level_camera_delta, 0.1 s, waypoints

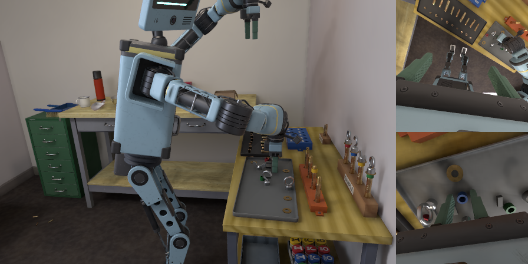R 289 539 1107, 0 100 0, -26 0 -97, 31. L 238 22 1393, 1 100 0, 10 0 -99, 110. Base. Camera 558, -2 31 95, 100 6 0

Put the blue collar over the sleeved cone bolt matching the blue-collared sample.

R500499500500500500495 L500500499500500501500 B500500500
